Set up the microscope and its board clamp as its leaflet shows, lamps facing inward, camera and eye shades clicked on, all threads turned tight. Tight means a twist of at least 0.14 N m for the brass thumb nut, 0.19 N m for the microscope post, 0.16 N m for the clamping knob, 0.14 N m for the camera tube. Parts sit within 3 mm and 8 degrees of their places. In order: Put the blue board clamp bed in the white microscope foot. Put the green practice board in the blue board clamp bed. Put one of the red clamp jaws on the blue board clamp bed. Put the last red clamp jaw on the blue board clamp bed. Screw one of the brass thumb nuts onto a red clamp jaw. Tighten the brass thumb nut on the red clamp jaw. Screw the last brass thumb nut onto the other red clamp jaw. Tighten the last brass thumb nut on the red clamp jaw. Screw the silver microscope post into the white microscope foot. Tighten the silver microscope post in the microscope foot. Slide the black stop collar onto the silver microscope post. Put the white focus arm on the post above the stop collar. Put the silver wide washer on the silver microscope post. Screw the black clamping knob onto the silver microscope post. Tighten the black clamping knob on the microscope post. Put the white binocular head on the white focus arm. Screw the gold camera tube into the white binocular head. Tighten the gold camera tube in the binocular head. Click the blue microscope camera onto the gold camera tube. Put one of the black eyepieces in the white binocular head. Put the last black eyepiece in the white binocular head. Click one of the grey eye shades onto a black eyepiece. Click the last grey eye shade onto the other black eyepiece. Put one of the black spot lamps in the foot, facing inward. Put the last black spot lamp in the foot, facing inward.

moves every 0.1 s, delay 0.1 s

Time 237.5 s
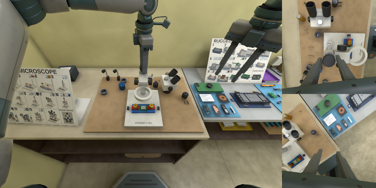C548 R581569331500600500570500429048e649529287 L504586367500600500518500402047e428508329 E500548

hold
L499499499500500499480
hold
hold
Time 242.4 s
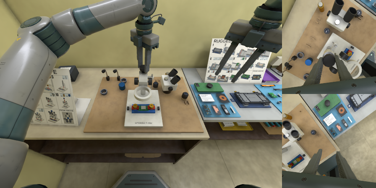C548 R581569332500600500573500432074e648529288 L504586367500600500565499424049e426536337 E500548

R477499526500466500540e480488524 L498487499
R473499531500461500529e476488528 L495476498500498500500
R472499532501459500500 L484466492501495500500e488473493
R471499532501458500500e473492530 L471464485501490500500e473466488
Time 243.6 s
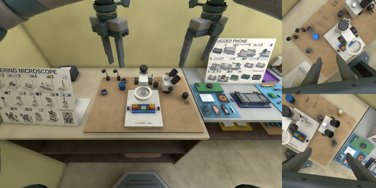C548 R557573360500600499587500550117e625525313 L469569351501600501587500450048e391519321 E500548

R475519529501457500500 L436497469499484500500e443504463
R476522528501457500500 L436499469499484501500e445506461
R477524527500458500500 L436499469499484501500
R478525525501458500500 L438499469499484501500
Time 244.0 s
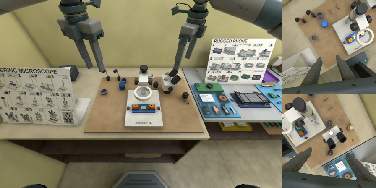C548 R550579370500600500555500584117e617530320 L449569342501600501594500466048e373521309 E500548

R479528523501458500500 L442499471499485500500
R482530521501459500500 L447499474500486500500
R486531516501463500500 L456499478500488501500
R492529510500470500500 L466499482500491501500e477506473
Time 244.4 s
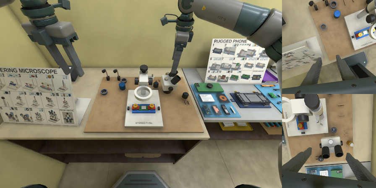C548 R544590377500600500509500600117e610536325 L431569334501600501598499483048e359525296 E500548

R496521505501481500500 L479499488499494501500e487502483
hold
hold
R501501499500499500500
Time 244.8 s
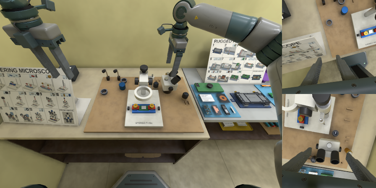C548 R543594378500600500497500600117e609539327 L427569332500600500599500486048e356525291 E500548

hold
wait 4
R502499499 L502499499
hold
hold
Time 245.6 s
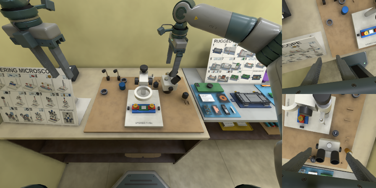C548 R543594378500600500497500600117e609539326 L427569332500600500599500486048e356525292 E500548

hold
hold
R500509498
R500520498
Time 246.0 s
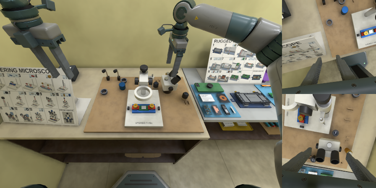C548 R543594378500600500497500600117e609539326 L427569332500600500599500486048e356525292 E500548

R500531498
R501537499
R501538499
R501538498
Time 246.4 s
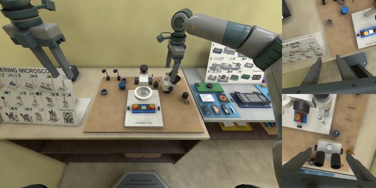C548 R543606378500600500497500600117e610545327 L427569332500600500599500486048e356525292 E500548

R500533498
R501527498
R500517499
hold
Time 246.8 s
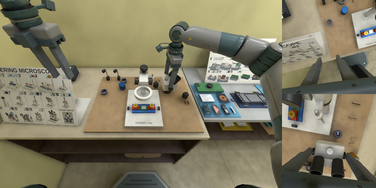C548 R543615378500600500497500600117e611550327 L427569332500600500599500486048e356525292 E500548

hold
hold
hold
R501499499500500500468
hold
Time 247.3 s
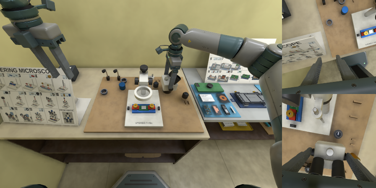C548 R543615378500600500497500600112e611551327 L427569332500600500599500486048e356525292 E500548

hold
R501497498
R500487497500503500500e499491500
R499473496500507500500
R495455493500516500500
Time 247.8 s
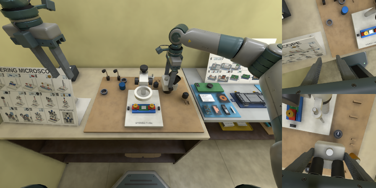C549 R543615377500600499498501600100e611549326 L427569331500600500599500486048e356525291 E500548

R490440488501524500500
R484430483501530500500
R481428480501533500500
R479428478500535500500
